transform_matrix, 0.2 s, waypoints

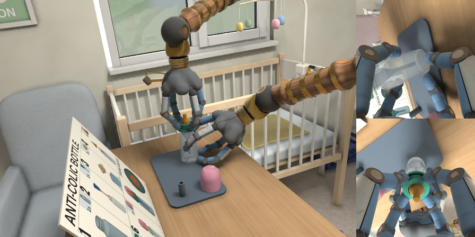R 696 -570 151, 0 -1 -100, -100 -4 0, 44, tips 0 -31 179, 33 0 178, 0 32 179, -31 0 178. L 672 -555 49, 65 -50 -57, -75 -31 -58, 68, tips 0 35 179, 50 0 182, -1 -52 183, -35 0 179. Camera 1083 145 497, -42 -83 -38, -86 49 -12
right matrix: 0.043 -0.999 0.002 0.696 -0.999 -0.043 -0.005 -0.570 0.005 -0.002 -1.000 0.151; gripper: 0.044; thumb: 0.000 -0.031 0.179; index: 0.033 0.000 0.178; middle: 0.000 0.032 0.179; ring: -0.031 0.000 0.178
left matrix: -0.111 -0.753 0.649 0.672 -0.808 -0.312 -0.500 -0.555 0.578 -0.580 -0.574 0.049; gripper: 0.068; thumb: 0.000 0.035 0.179; index: 0.050 0.000 0.182; middle: -0.001 -0.052 0.183; ring: -0.035 0.000 0.179

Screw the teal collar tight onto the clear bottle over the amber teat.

right matrix: 0.042 -0.999 0.002 0.696 -0.999 -0.042 -0.005 -0.570 0.005 -0.002 -1.000 0.149; gripper: 0.029; thumb: 0.001 -0.001 0.162; index: -0.008 0.001 0.152; middle: 0.000 -0.012 0.151; ring: 0.007 -0.001 0.155
left matrix: -0.111 -0.754 0.648 0.672 -0.809 -0.310 -0.499 -0.555 0.577 -0.580 -0.575 0.048; gripper: 0.052; index: 0.038 0.000 0.183; middle: 0.001 -0.042 0.185
